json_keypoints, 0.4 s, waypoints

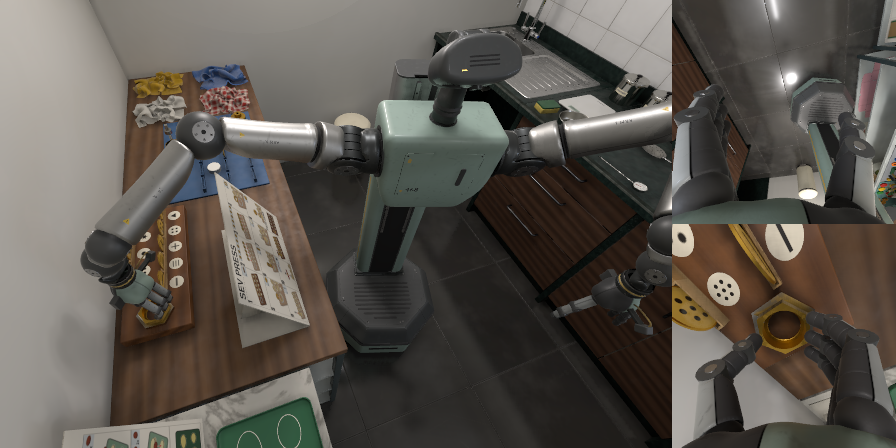R 363 -759 867, 0 0 -100, 22 97 0, 49, tips 0 -35 145, 23 33 147, 0 32 147, -23 32 147. L 435 372 935, 0 0 -100, 0 -100 0, 126, tips 0 76 145, 23 -74 147, 0 -74 147, -23 -74 147. Base. Camera 741 -310 1706, -61 5 -79, 4 100 4
{"right": {"points": [362.9, -759.3, 986.7, 355.1, -792.7, 866.6, 370.6, -725.3, 866.8], "thumb": [0.0, -35.0, 145.1], "index": [23.0, 33.2, 147.2], "middle": [0.0, 31.9, 146.7], "ring": [-23.0, 32.0, 146.8]}, "left": {"points": [435.2, 372.1, 1055.3, 435.0, 299.1, 935.2, 435.0, 445.2, 935.3], "thumb": [0.0, 75.7, 144.9], "index": [23.0, -74.1, 146.5], "middle": [0.0, -74.1, 146.5], "ring": [-23.0, -74.1, 146.5]}, "base": [0.0, 0.0, 0.000]}

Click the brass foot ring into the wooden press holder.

{"right": {"points": [362.9, -759.5, 983.3, 355.4, -791.4, 863.2, 370.2, -727.0, 863.4], "thumb": [0.0, -33.0, 145.1], "index": [23.0, 31.2, 147.2], "middle": [0.0, 30.9, 146.8], "ring": [-23.0, 31.0, 146.8]}, "left": {"points": [435.1, 372.0, 1055.4, 434.8, 298.9, 935.4, 434.8, 445.0, 935.4]}, "base": [-0.1, -0.1, 0.000]}
